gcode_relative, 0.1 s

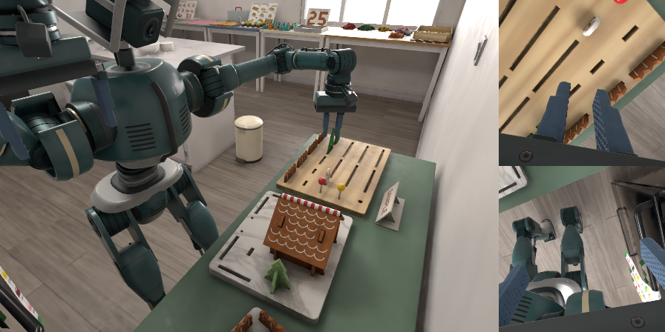R 269 -239 393, 0 0 -100, 0 -100 0, 110. L 390 407 174, 1 0 -100, -81 -59 -1, 24. Base. Camera 700 -355 573, -54 64 -55, 77 64 -1

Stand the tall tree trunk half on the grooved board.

T2 G91 G1 X-5.9 Y21.7 Z-1.2 A0.3 B0.1 C-3.6 S23.9
